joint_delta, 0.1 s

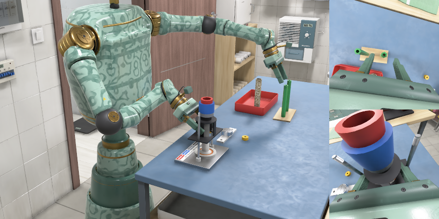R joints 42 21 -75 114 23 -109 111, 469 -44 131, 83 0 -56, 0 -100 0, 75. L joints 83 60 -86 69 99 -65 28, 607 484 193, 48 0 -88, 0 -100 0, 54. Torso joints 421. Base. Camera 1056 -1315 753, -48 80 -37, 86 51 -2

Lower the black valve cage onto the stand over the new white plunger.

R498501493489488514502490 B500500500
